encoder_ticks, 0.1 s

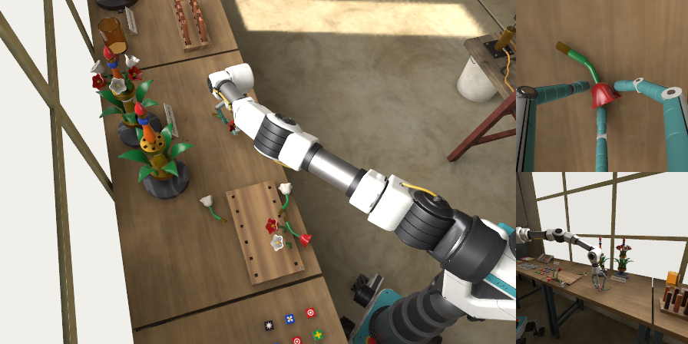R joints 126 82 97 44 -120 -58 130, -148 -915 22, 0 -16 -99, -33 93 -15, 41, tips 0 -27 199, 23 14 200, -24 14 199. Torso joints 402. Base. Camera 535 -295 1289, -40 -29 -87, -60 80 1
3487,2986,3148,2545,678,1393,3530,41,0,-27,199,23,14,200,-24,14,199,402,0,0,2048

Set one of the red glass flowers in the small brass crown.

3487,2986,3150,2546,677,1395,3530,39,0,-25,199,21,12,200,-22,13,199,402,0,0,2048
